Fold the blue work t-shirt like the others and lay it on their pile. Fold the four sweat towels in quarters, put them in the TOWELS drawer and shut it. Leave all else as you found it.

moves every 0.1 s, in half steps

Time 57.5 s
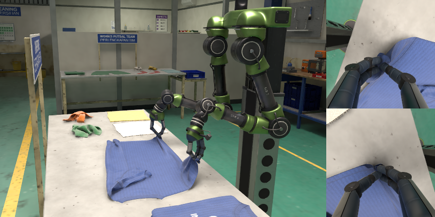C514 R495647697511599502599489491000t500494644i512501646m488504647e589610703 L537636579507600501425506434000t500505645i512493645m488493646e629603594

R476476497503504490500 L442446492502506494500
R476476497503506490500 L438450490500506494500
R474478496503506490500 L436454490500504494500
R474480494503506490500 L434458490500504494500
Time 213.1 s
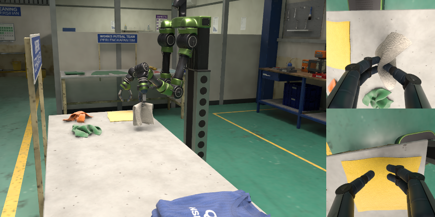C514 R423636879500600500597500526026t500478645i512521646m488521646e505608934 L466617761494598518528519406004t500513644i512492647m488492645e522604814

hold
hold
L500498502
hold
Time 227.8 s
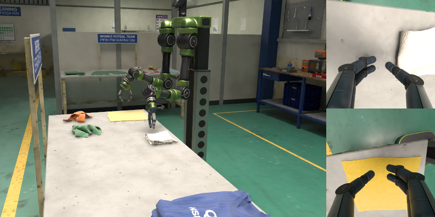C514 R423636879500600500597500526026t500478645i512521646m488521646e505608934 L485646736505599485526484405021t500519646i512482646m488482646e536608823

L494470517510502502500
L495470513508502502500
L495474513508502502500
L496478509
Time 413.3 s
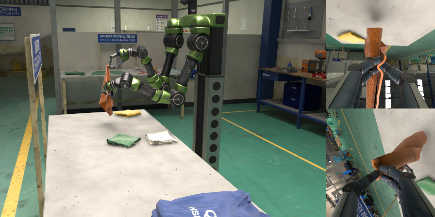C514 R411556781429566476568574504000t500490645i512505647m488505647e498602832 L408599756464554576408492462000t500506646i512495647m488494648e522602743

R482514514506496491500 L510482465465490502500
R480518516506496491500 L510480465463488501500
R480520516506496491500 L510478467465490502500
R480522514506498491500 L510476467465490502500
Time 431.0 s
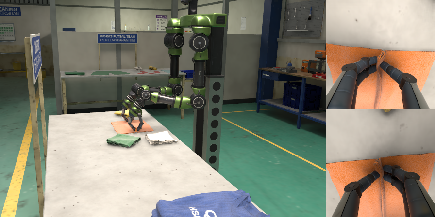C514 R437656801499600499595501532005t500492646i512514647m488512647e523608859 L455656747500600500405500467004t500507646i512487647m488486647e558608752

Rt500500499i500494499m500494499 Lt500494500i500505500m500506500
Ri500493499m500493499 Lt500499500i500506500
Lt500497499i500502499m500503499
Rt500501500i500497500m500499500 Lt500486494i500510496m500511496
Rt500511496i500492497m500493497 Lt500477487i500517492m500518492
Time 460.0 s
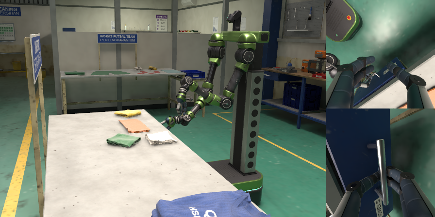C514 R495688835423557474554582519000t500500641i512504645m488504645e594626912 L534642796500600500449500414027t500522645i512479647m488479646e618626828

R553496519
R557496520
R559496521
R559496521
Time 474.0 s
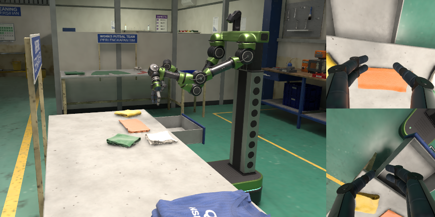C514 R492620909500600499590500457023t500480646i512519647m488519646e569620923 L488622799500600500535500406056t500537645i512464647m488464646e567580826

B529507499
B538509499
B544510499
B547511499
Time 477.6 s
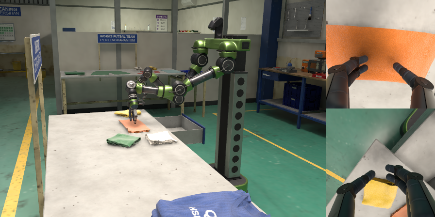C514 R454634886500600499590500456023t500480646i512519647m488519646e532634900 L450650775500600500535500406056t500537645i512464647m488464646e530597802

L504532499
L504528499
L502524500
L502518500
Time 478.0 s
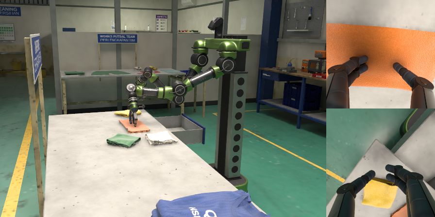C514 R454634886500600499590500456023t500480646i512519647m488519646e532634900 L450655775500600500535500406056t500537645i512464647m488464646e530597802

L502512500
hold
hold
Lm500499501
Lt500501500
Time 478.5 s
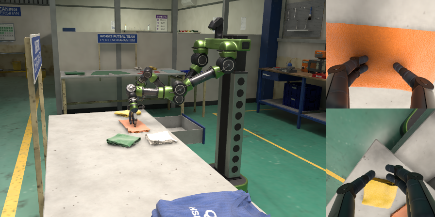C514 R454634886500600499590500456023t500480646i512519647m488519646e532634900 L450656775500600500535500406056t500537645i512465646m488465646e530596802

hold
Li500499501
Lt500495500i500504500m500505500
Li500505500
hold
Lt500495500i500505500m500505500
Lt500495500i500505500m500505500
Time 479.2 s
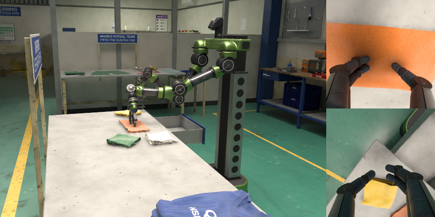C514 R454634886500600499590500456023t500480646i512519647m488519646e532634900 L450656775500600500535500406048t500533645i512468646m488468646e530596802

hold
Lt500495500i500504500m500505500
Lt500495500i500504500
Lt500495500i500504500m500504500
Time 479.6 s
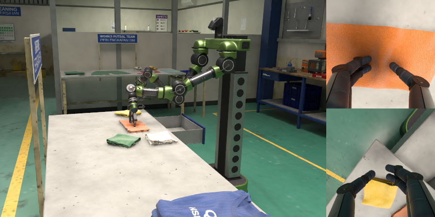C514 R454634886500600499590500456023t500480646i512519647m488519646e532634900 L450656775500600500535500406039t500528645i512472646m488473646e530596802

Lt500495500i500504500m500504500
Lt500495500i500504500m500504500
Lt500495500i500504500m500504500
Lt500495500i500504500m500504500
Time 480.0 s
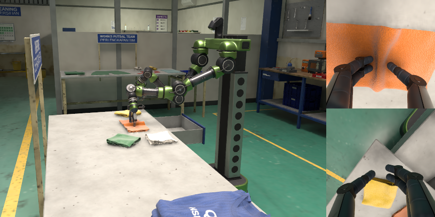C514 R454634886500600499590500456023t500480646i512519647m488519646e532634900 L450656775500600500535500406030t500522645i512476646m488476646e530596802

Lt500495500m500504500
Li500504501m500504501
Lt500496500
Lt500495500i500504500m500504500
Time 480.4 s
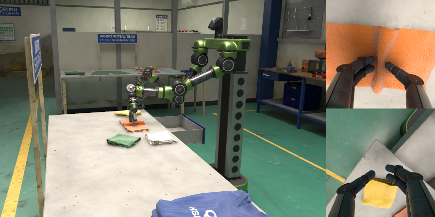C514 R454634886500600499590500456023t500480646i512519647m488519646e532634900 L450656775500600500535500406022t500518645i512479646m488480647e530596802

Li500505500m500505500
Lt500495500i500505500m500505500
Lt500495500
Lt500495500i500505500m500505500
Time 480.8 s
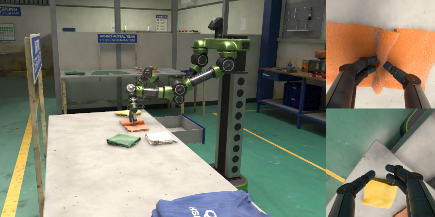C514 R454634886500600499590500456023t500480646i512519647m488519646e532634900 L450656775500600500535500406014t500514646i512483647m488484647e530596802

Lt500494500i500505500m500505500
Lt500499500i500505500m500505500
Lt500500499i500506500m500506500
hold
Li500506499m500507499
Li500507499m500507499
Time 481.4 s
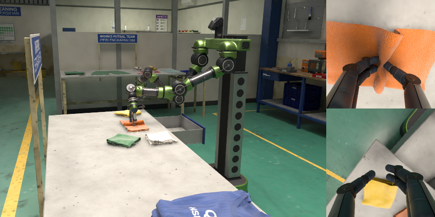C514 R454634886500600499590500456023t500480646i512519647m488519646e532634900 L450656775500600500535500406010t500515646i512488647m488489647e530596802

Lm500502499
Lt500495498i500504498m500504498
Lt500484493i500511495m500512495
Lt500475487i500518491m500519491
Lt500474486i500520490m500521490
hold
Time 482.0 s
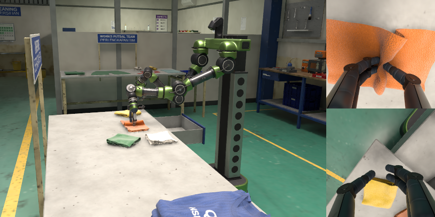C514 R454634886500600499590500456023t500480646i512519647m488519646e532634900 L450656775500600500535500406005t500512644i512491645m488491646e530596802

Li500519491
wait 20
L506500499
L506494499
L506488499
L506482501
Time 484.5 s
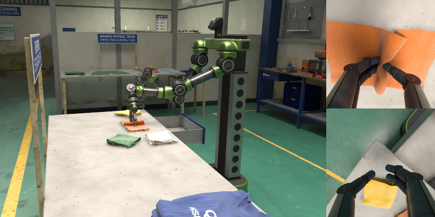C514 R453634886500600499590500456023t500480646i512519647m488519646e532634900 L450655775500600500535500406004t500512644i512491645m488492646e530597802

L504474501
L504468501
L504464501
L504462501
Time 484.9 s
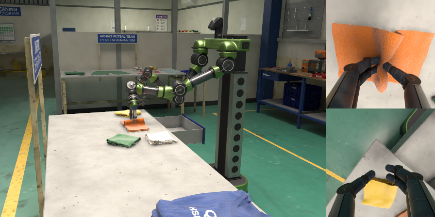C514 R454634886500600499590500456023t500480646i512519647m488519646e532634900 L450650775500600500535500406004t500512644i512491645m488492646e530597802

L506458501
L506454499
L506452499
L506452501500502502500
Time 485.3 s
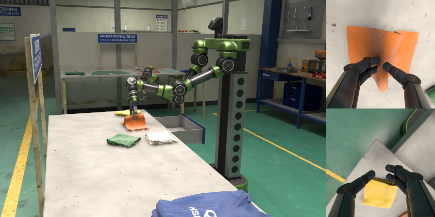C514 R454634886500600499590500456023t500480646i512519647m488519646e532634900 L451642775500600500535500406004t500512644i512491645m488492646e530597802

L506450501497504503500
L506450501497506503500
L506448501497506503500
L507450504497506503500
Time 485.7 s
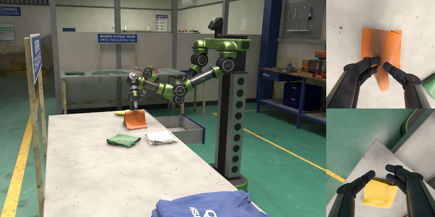C514 R454634886500600499590500456023t500480646i512519647m488519646e532634900 L451634775498600498532499405004t500512644i512491645m488492646e531598802

L507450504495506505500
L507454504495508505500
L510456502497510503500
L512460503498514501500
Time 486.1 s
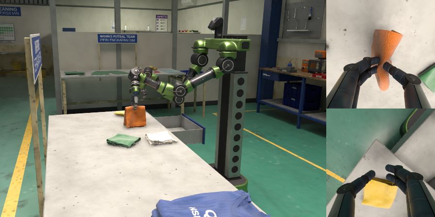C514 R454634886500600499590500456023t500480646i512519647m488519646e532634900 L452626776495600496527498404004t500512644i512491645m488492646e531599803

L513462505498518501500
L515464508496522501500
L518466510498524500500
L520468513498524500500
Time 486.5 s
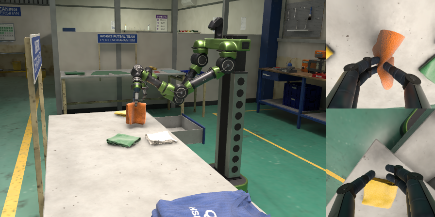C514 R453634886500600499590500456023t500480646i512519647m488519646e532634900 L454620777494600495514496401004t500512644i512491645m488492645e533602804

L523470516498524500500
L525472516498524500500
L527478517498526500500
L526482519498526500500
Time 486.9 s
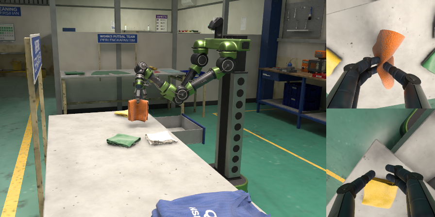C514 R453634886500600499590500456023t500480646i512519647m488519646e532634900 L458616780493600495500495400004t500512644i512491645m488492645e535606806

L530488522498530500500
L533490524498534500500
L539494528499536498500
L544494533499538498500
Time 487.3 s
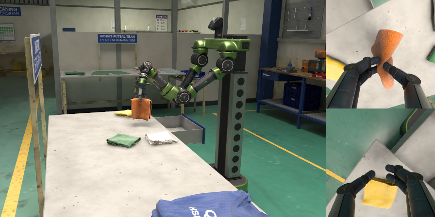C514 R453634886500600499590500456023t500480646i512519647m488519646e532634900 L464614784493600495480494402004t500512644i512491646m488493645e539611808

L549496536499538498500
L552494539499538498500
L554494542500536498500
L553496544500536498500
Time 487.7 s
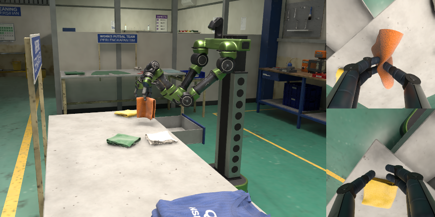C514 R454634886500600499590500456023t500480646i512519647m488519646e532634900 L472614791493600496459494409003t500512644i512491646m488493645e545618810

L553498544500538498500
L556498542499538498500
L554498540499536498500
L554498540500534498500
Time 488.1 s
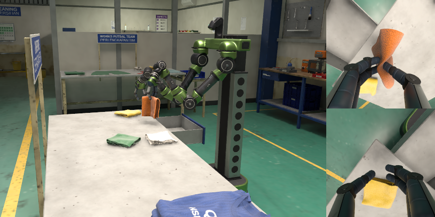C514 R454634886500600499590500456023t500480646i512519647m488519646e532634900 L481614798493600497440494420003t500512644i512491645m488493645e551624813

L555498538500532498500
L555500538500532500500
L557502538498532500500
L559502539498530500500
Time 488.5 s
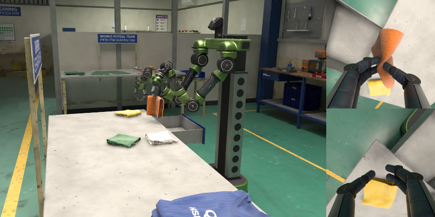C514 R453634886500600499590500456023t500480646i512519647m488519646e532634900 L490614805493600498426493433003t500512644i512491645m488493645e557629815

L559502537499530498500
L557504536499530498500
L554504533499530498500
L550506530498530500500
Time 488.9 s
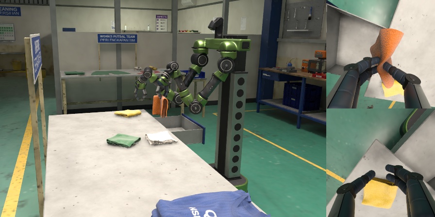C514 R454634886500600499590500456023t500480646i512519647m488519646e532634900 L500615811493600498415493447003t500512644i512491645m488493645e563633817

L547506526498528500500
L542508522498524500500
L539512519500518500500
L535520519500514500500
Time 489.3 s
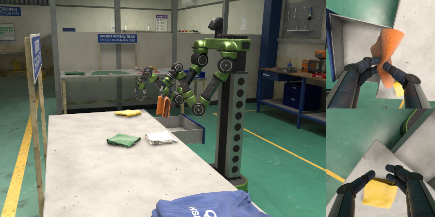C514 R454634886500600499590500456023t500480646i512519647m488519646e532634900 L507617815493600498409493459003t500512644i512491645m488493645e569636818

L531524516500510500500
L528528513500508500500
L524528510500508500500
L520528509500508502500
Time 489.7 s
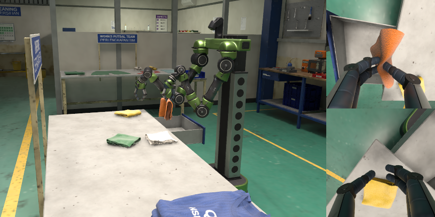C514 R454634886500600499590500456023t500480646i512519647m488519646e532634900 L511621817493600498407492464003t500512644i512491645m488493645e576640818

L517526506500506502500
L515524506500506502500
L512522503
L510518502500504500500
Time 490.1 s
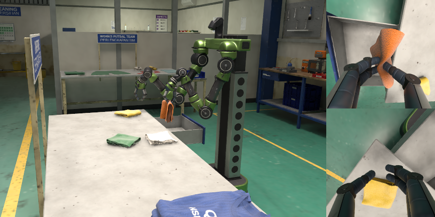C514 R454634886500600499590500456023t500480646i512519647m488519646e532634900 L513626818492600498406492467003t500512644i512491645m488493645e582642817

hold
hold
hold
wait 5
L502500500
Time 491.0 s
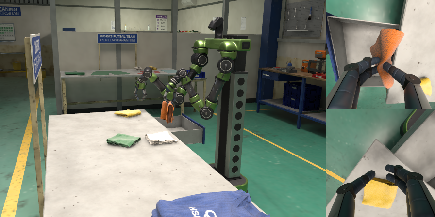C514 R454634886500600499590500456023t500480646i512519647m488519646e532634900 L514627818492600498406492468003t500512644i512491645m488493645e584643817

L502510500
L502522500498500501500
L502536499497500503500
L500546498499502506500
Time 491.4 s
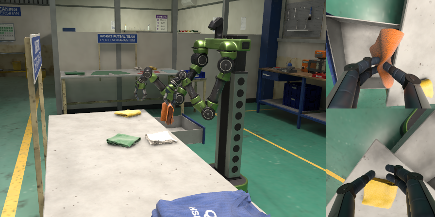C514 R453634886500600499590500456023t500480646i512519647m488519646e532634900 L513631818491600497406490467003t500512644i512491645m488493645e587644816

L500554498499502506500
L500558498499500506500
L499560498499500506500
L499560496498500508500
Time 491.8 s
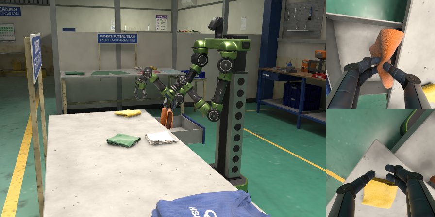C514 R454634886500600499590500456023t500480646i512519647m488519646e532634900 L513641818488599496406487468003t500512644i512491645m488493645e597646815

L495558495498500508500
L493558494498500510500
L489556493495500511500
L488556491495500511500
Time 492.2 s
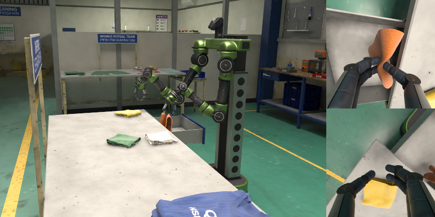C514 R454634886500600499590500456023t500480646i512519647m488519646e532634900 L511651817483598494407482468003t500512644i512491645m488493645e607648813

L486552490495502511500
L485548492497502512500
L485544492497500512500
L483538494497500512500
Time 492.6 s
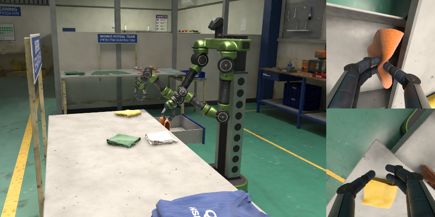C514 R454634886500600499590500456023t500480646i512519647m488519646e532634900 L508660815477597492408476468003t500512644i512491645m488493645e613648812

L485534494495500511500
L489530495495500511500
L496530499496500509500
L506528501498500510500
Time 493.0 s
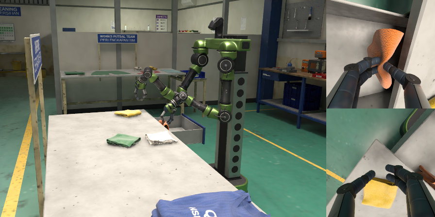C514 R453634886500600499590500456023t500480646i512519647m488519646e532634900 L506665815471595490410470469003t500512644i512492645m488493645e617648811

L515528506498502508500
L525526508499502506500
L527520508499500506500
L525516508
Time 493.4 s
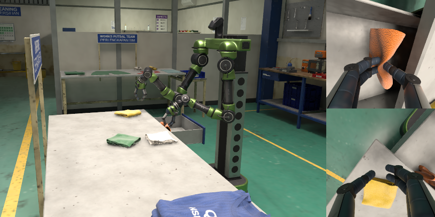C514 R454634886500600499590500456023t500480646i512519647m488519646e532634900 L509670816468594489411466469003t500512644i512492645m488493645e623647809

hold
L510504502
L504500501
hold
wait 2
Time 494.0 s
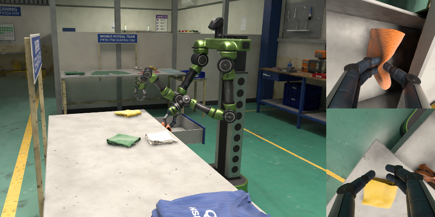C514 R454634886500600499590500456023t500480646i512519647m488519646e532634900 L511671816467594489411466469003t500512644i512492645m488493645e626647808

L509498504
L517498506
L531498509
L538498511
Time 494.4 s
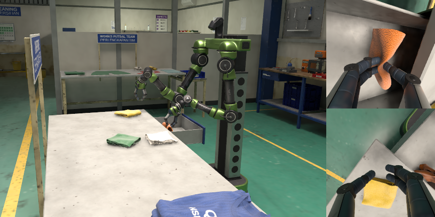C514 R453634886500600499590500456023t500480646i512519647m488519646e532634900 L514671817468594489411466469003t500512644i512492645m488493645e628647808

L544498515
L543498517
L544500515
L544502515
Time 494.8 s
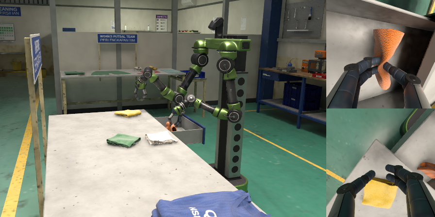C514 R454634886500600499590500456023t500480646i512519647m488519646e532634900 L521671820467594489411466469003t500512644i512492645m488493645e634645805

L544506515500500498500
L544510515
L542514514
L540518514500502498500
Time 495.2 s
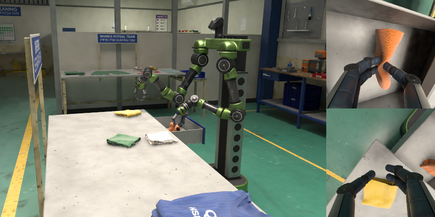C514 R454634886500600499590500456023t500480646i512519647m488519646e532634900 L528673822468594489411466469003t500512644i512492645m488493645e639644801

L538520513501502496500
L536522513
L534526512501500496500
L532528512501500496500
